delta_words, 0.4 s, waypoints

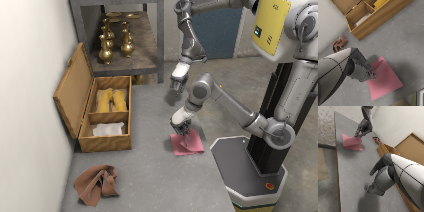R 103 660 965, -3 100 -7, -57 -7 -82, 21, tips 14 25 134, 16 77 135, 7 47 80, -11 43 72. L 107 672 685, 30 95 4, 94 -30 12, 0, tips 17 -43 135, 18 -59 137, 7 -49 68, -12 -47 60. Base. Camera 742, 0 61 79, 100 0 0

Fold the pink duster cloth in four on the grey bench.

R right 0 open 1t500500500i500500500m500500500r500500500 L left 5 down 2 near 1 tipaway 0t503474489i504527488m500500500r500501500 B500500500
